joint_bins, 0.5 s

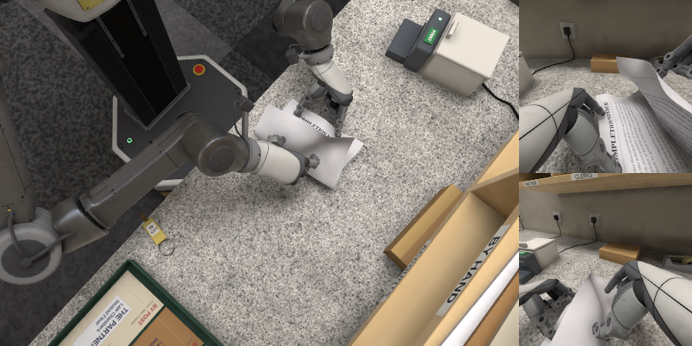R joints 35 42 -69 123 14 -55 96, 515 4 105, -9 55 -83, 99 14 -1, 39, tips 12 13 134, 16 88 136, 7 47 80, -11 43 71. L joints 22 50 -73 118 -11 -53 123, 501 110 16, 12 -55 -83, -97 -26 3, 62, tips 10 4 134, 17 -102 137, 7 -47 75, -11 -44 67. Torso joints 850. Camera 623 -233 953, -15 17 -97, 75 66 -1

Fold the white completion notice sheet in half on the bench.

131 121 124 126 125 117 127 94 128 128 128 128 128 128 128 128 128 128 128 128 128 128 128 128 128 128 128 145 128 128 128 128 128 128 128 128 128 128 128 128 128
